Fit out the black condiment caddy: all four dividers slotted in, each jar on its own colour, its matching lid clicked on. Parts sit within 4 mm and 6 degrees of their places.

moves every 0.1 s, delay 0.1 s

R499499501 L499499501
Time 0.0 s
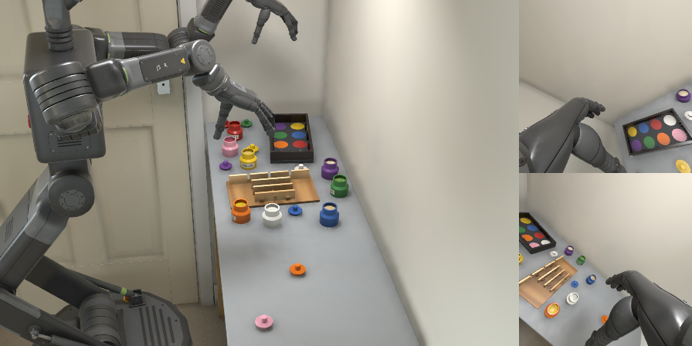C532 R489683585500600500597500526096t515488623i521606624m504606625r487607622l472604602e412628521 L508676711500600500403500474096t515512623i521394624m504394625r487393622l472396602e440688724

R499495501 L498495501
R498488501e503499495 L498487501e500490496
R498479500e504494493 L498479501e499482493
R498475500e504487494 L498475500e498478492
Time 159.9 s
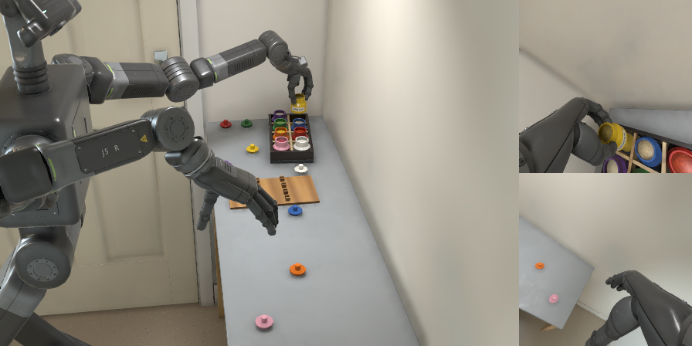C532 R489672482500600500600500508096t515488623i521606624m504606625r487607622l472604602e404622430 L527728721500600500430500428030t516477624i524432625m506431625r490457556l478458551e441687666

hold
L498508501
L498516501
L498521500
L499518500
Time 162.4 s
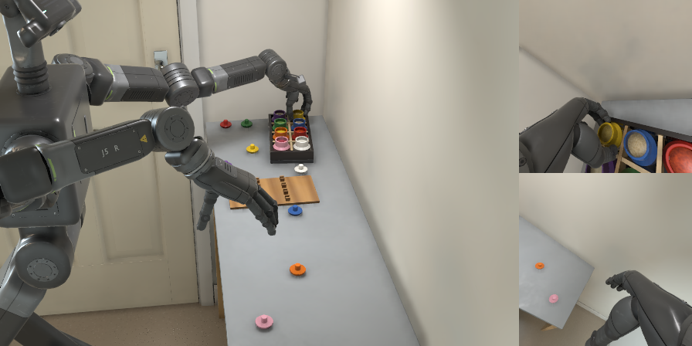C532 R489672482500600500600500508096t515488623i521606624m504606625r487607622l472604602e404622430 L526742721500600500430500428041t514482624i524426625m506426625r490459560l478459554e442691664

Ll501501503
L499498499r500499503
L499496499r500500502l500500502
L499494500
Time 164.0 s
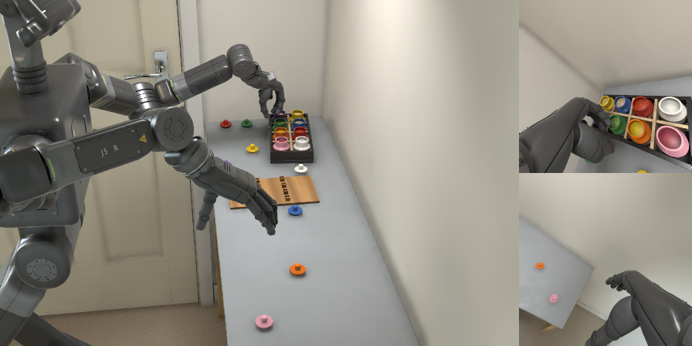C532 R489672482500600500600500508096t515488623i521606624m504606625r487607622l472604602e404622430 L503730700501600501430501428020t515470624i523435625m507436625r490459566l478461560e412709673

L471524473t500502501i500499501m500499501l500500501
L483527484i500499501
L492525492
L498518497t500501500
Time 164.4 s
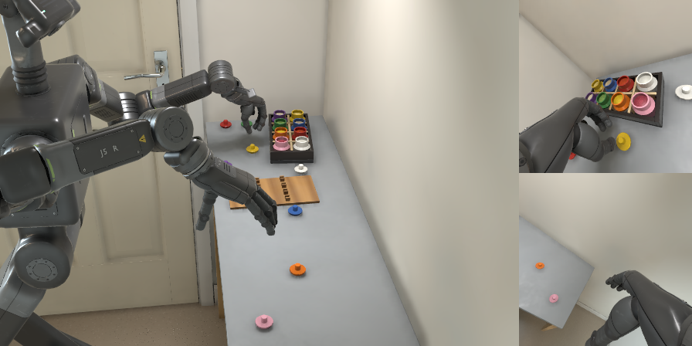C532 R489672482500600500600500508096t515488623i521606624m504606625r487607622l472604602e404622430 L492738688500600501430501428018t515470624i524436626m506436625r490460566l479461560e399716672

L500511500
L501505501499501500500
hold
L500499500500500500500
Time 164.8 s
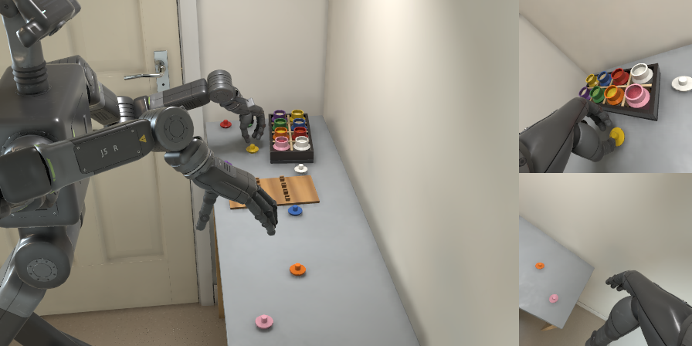C532 R489672482500600500600500508096t515488623i521606624m504606625r487607622l472604602e404622430 L491744688500600500430500429019t515470624i524436626m506436626r490460566l479461560e398718671

hold
hold
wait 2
L501500500
hold
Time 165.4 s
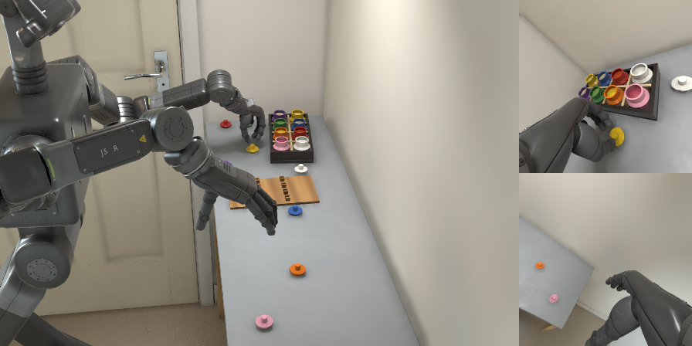C532 R489672482500600500600500508096t515488623i521606624m504606625r487607622l472604602e404622430 L491744688500600500430500429019t515470624i524436626m506436626r490460566l479461560e398718671

hold
L500500500
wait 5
L501507500
L501513500t500498500i500504499m500504499
L501516500500501501500t500495500i500507499m500506499
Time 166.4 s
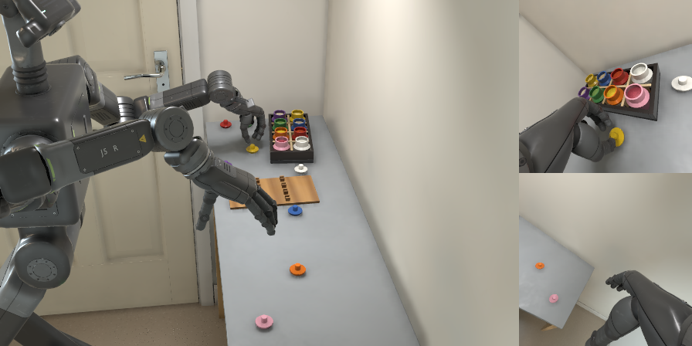C532 R489672482500600500600500508096t515488623i521606624m504606625r487607622l472604602e404622430 L491745688500600500430500429019t515470624i524436626m506436626r490460566l479461560e398718671

L500512500i500506500
L500507500500500500500t500496500i500504500m500504500
Lt500496500i500505500m500504500
Lt500501500i500505500m500499500
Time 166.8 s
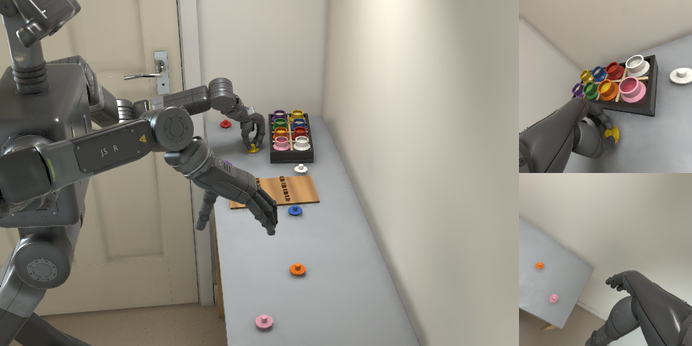C532 R489672482500600500600500508096t515488623i521606624m504606625r487607622l472604602e404622430 L491750688500600500429500429009t515466624i524442625m506442625r490460566l479461560e397719670

Lt500499500i500501500m501500500
Lt500492498i499502499m500503499r500499499l500500499
Lt501486496i499504498m500506498r500500497l501500497
Li499505498
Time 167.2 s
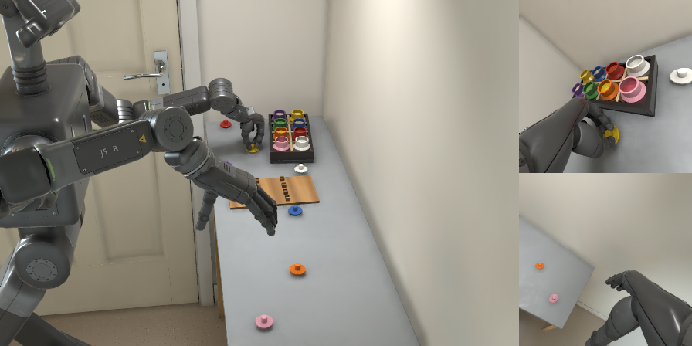C532 R489672482500600500600500508096t515488623i521606624m504606625r487607622l472604602e404622430 L491750688500600500430500429007t515466625i524444626m507442625r490460566l478461560e397719670

Lt501487496i499506498m499507497r500500497l501499497
L501499500r500500497l501500497
L501496500i498506498r500500497l500500498
L501493500t501487496m500507497r500500497l500500498
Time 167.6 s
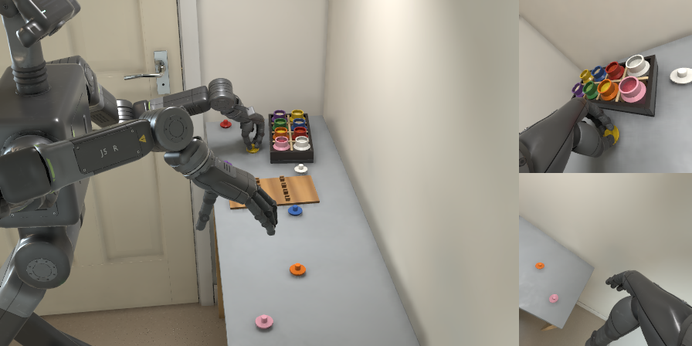C532 R489672482500600500600500508096t515488623i521606624m504606625r487607622l472604602e404622430 L491750688500600500430500429005t515464624i524445625m506443625r491460562l479461556e397719670

L500487500r500500497l500500498
L500481500t501486495i499507497l500499498
L500472500m500508497r499499498l500499498
L502464501
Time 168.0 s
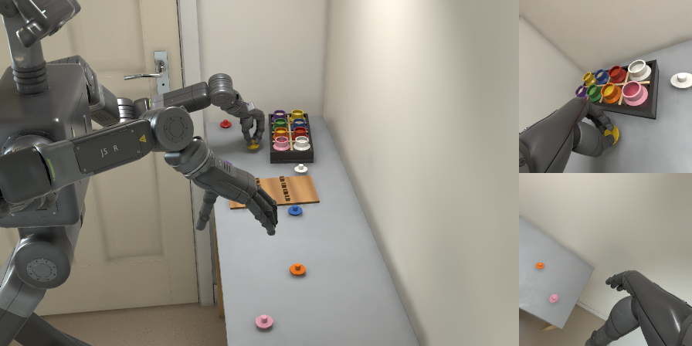C532 R489672482500600500600500508096t515488623i521606624m504606625r487607622l472604602e404622430 L491746688500600500430500429005t515464624i524445625m506443625r491460558l479460553e398718671

L510459508t501486495l500499499
L519461518t501485495m500509496r500499499l500499499
L530473528
L538488535500499500500r500498499l500499499
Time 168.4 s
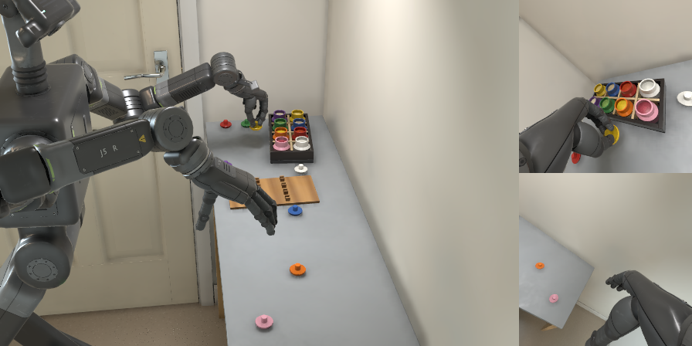C532 R489672482500600500600500508096t515488623i521606624m504606625r487607622l472604602e404622430 L495730691500600500430500429004t515464624i524445625m506443626r490459557l478459552e405712674

L543496539t502483494i498507497
L543499539
L541500537m499510495
L539501535501499499500
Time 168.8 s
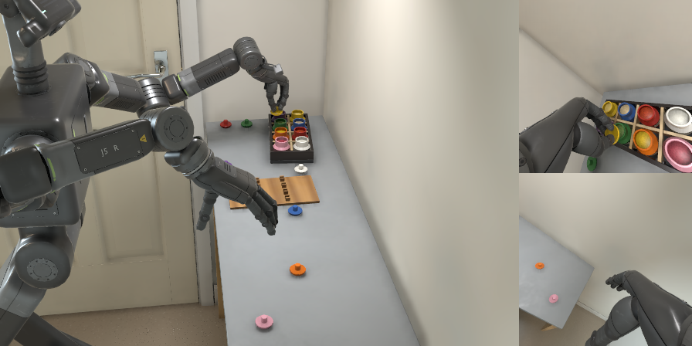C532 R489672483500600500600500508096t515488623i521606624m504606625r487607622l472604602e404622430 L512727707499600499430499428004t516464624i524445625m507443626r490457556l478458551e422704672

L533503530
L526505524
L516508514
L507510506
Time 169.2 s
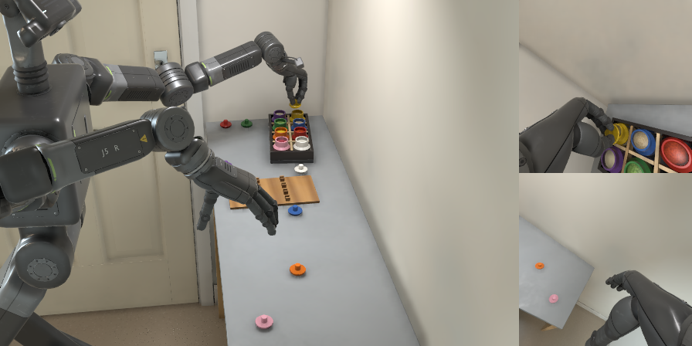C532 R489672482500600500600500508096t515488623i521606624m504606625r487607622l472604602e404622430 L525728720499600499431499428004t516464624i524445625m507443625r490457556l478458551e439690667

L501508501501499500500
L499503500
hold
hold
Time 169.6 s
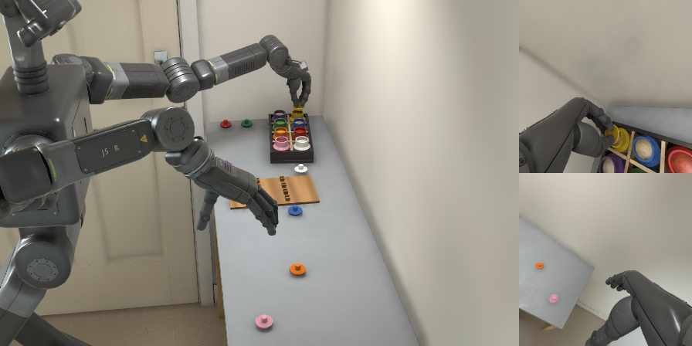C532 R489672482500600500600500508096t515488623i521606624m504606625r487607622l472604602e404622430 L527731721499600500431499427004t516464624i524445625m507443625r490457556l478458551e442688666

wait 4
L499498500
hold
hold
L499499499
hold
hold
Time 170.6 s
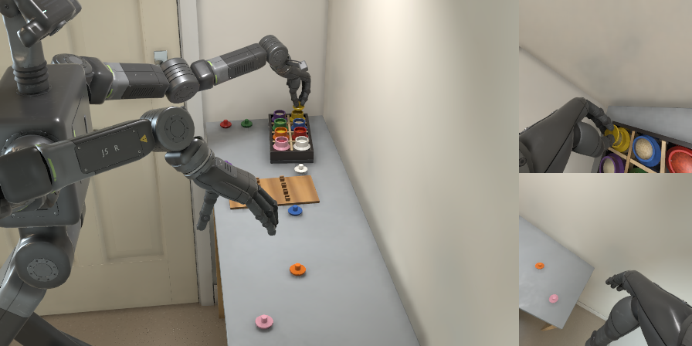C532 R489672482500600500600500508096t515488623i521606624m504606625r487607622l472604602e404622430 L527731721499600500431500427004t516464624i524445625m507443625r490457556l478458551e442688666

L498504500501500501500
L498510500502500503500
L498514499
L499514499
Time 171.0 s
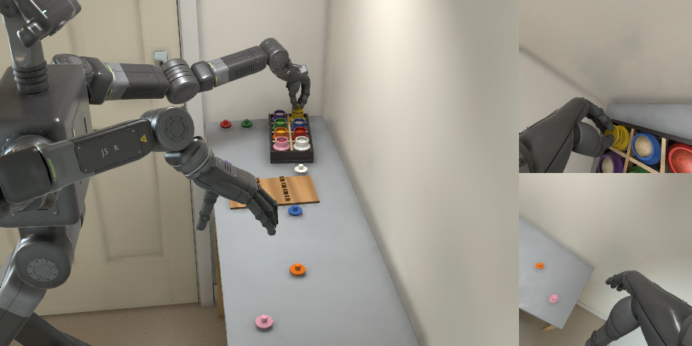C532 R489672482500600500600500508096t515488623i521606624m504606625r487607622l472604602e404622430 L526734721497600501431499427004t516464624i524445625m507443625r490457556l478458551e442688665

L499513500
L499514500
L499514500500500501500
Lt501483494m499508497
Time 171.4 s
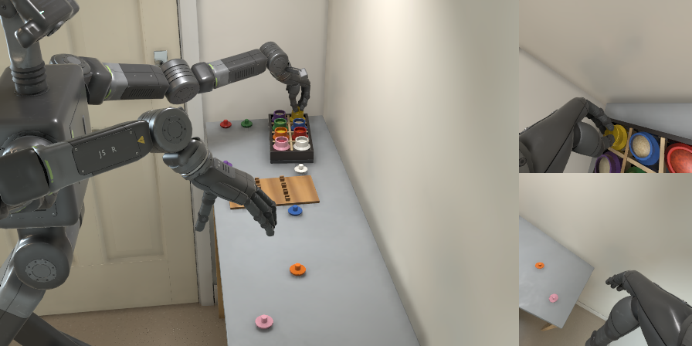C532 R488672482500600500600500508096t515488623i521606624m504606625r487607622l472604602e404622430 L526736721498600502431500427004t516464624i524446625m507443625r490457556l478458551e443688664

hold
hold
L498516501
L498518501
L499520501
